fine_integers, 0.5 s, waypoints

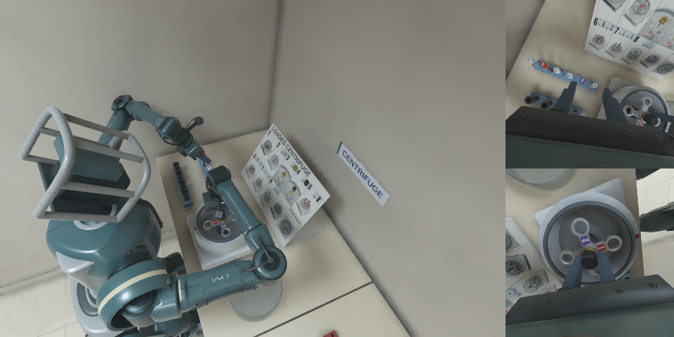R 363 -12 162, -1 1 -100, -96 27 1, 27. L 409 201 251, 49 0 -87, 0 -100 1, 48. Base. Camera 130 -538 1050, 38 55 -75, 84 -53 3
36318,-1220,16248,18933,-25064,-257,2671,40876,20083,25095,30328,60,7977,4810,0,0,0

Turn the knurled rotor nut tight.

36485,-1294,16244,5131,-30984,-213,0,40893,20080,25079,30330,58,7970,4810,9,-1,0
